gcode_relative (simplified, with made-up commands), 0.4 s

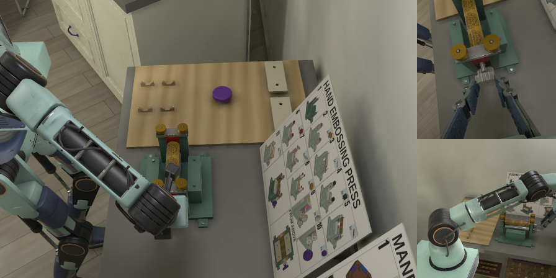R 467 -373 104, 0 50 -87, 100 1 0, 33. Base. Camera 575 -966 1046, -1 65 -76, 100 -2 -3

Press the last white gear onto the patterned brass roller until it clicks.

G91 G1 X-0.1 Y11.8 Z-0.5 A0.0 B0.0 C0.0 S23.5
